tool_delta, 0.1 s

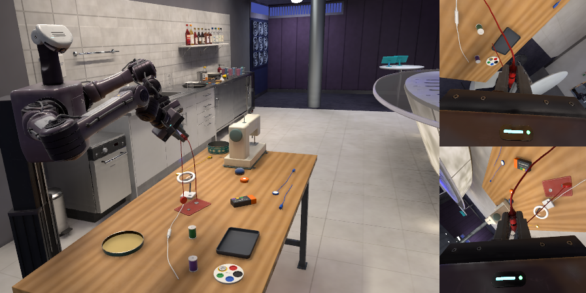R -148 346 1286, 47 64 60, -65 72 -25, 13. L -163 345 1334, 51 82 -27, 85 -41 33, 13. Base. Camera 1531, -1 29 96, 100 3 0

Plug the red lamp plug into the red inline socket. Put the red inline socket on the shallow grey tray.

R495500502500498500487 L492500504500499500487 B500500500
